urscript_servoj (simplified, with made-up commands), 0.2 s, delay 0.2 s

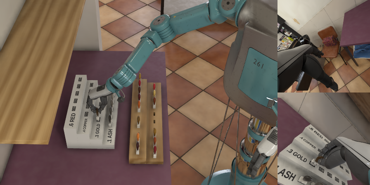R joints 38 54 -51 77 20 -64 82, 516 -507 122, 6 -7 -100, 63 -77 9, 5, tips 15 37 124, 24 56 125, 6 57 125. L joints 27 33 -36 140 19 -109 51, 373 170 270, 0 0 -100, -100 0 0, 96, tips 15 12 123, 21 -106 124, 4 -106 125. Torso joints 480. Base. Camera 1169 433 1247, -51 -54 -67, -72 69 0
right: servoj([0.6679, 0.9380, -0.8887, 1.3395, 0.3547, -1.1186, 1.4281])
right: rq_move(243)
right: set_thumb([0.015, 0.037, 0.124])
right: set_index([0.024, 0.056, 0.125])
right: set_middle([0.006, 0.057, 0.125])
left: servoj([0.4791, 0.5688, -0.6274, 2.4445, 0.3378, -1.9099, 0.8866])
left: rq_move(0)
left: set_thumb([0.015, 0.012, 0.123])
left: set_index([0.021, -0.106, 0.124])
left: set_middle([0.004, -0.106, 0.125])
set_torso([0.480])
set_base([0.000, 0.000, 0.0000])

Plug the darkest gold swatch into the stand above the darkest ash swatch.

right: servoj([0.6499, 0.9199, -0.8965, 1.3252, 0.3081, -1.1115, 1.4647])
right: rq_move(255)
right: set_thumb([0.017, 0.056, 0.117])
right: set_index([0.021, 0.045, 0.121])
right: set_middle([0.006, 0.049, 0.121])
left: servoj([0.4823, 0.5657, -0.6296, 2.4406, 0.3372, -1.9113, 0.8859])
